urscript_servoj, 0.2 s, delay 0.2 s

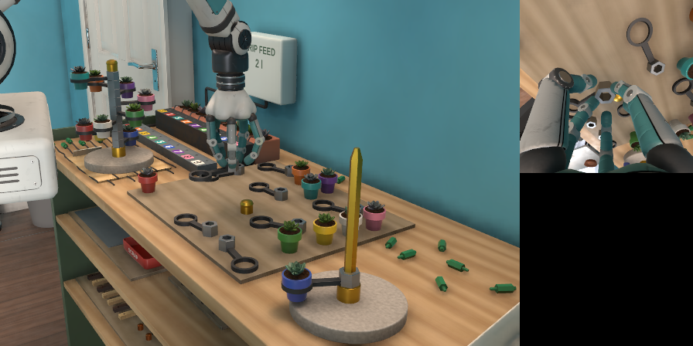R joints -34 43 96 0 41 105, 528 323 115, 0 0 -100, 32 -95 0, 54, tips 0 -35 146, 20 -4 152, 20 28 146, -20 28 146, -19 -4 152. Torso joints 804. Camera 160 -844 504, 33 89 -33, 94 -35 0
servoj([-0.6012, 0.7423, 1.6734, 0.0016, 0.7186, 1.8400])
rq_move(168)
set_thumb([0.000, -0.035, 0.146])
set_index([0.020, -0.004, 0.152])
set_middle([0.020, 0.028, 0.146])
set_ring([-0.020, 0.028, 0.146])
set_little([-0.019, -0.004, 0.152])
set_torso([0.804])

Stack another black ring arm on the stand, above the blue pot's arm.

servoj([-0.4113, 0.5281, 1.8458, -0.0026, 0.7664, 1.5431])
set_thumb([0.000, -0.034, 0.146])
set_index([0.003, -0.002, 0.145])
set_little([-0.002, -0.003, 0.144])
